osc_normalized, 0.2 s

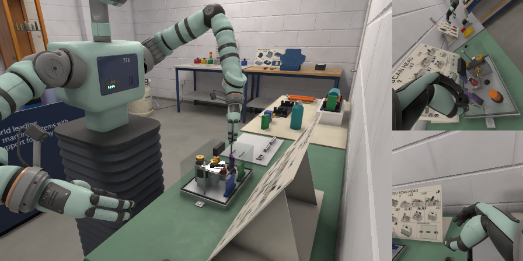R 510 -419 212, 14 81 -57, 99 -17 0, 35, tips 13 15 104, 20 63 105, 6 63 105. L 490 100 139, 0 0 -100, -49 87 0, 19, tips 12 -23 105, 19 -54 105, 5 -54 105. Base. Camera 803 -643 469, -49 80 -36, 85 52 -2

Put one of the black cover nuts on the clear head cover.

[0.000, 0.000, 0.000, 0.000, 0.000, 0.000, 0.12, 0.000, 0.000, 0.000, 0.000, 0.000, 0.000, 0.000, 0.000, 0.000, 0.000, 0.000, 0.000, 0.000, 0.000, 0.000, 0.90, 0.000, 0.000, 0.000, 0.000, 0.000, 0.000, 0.000, 0.000, 0.000, 0.000, 0.000, 0.000]
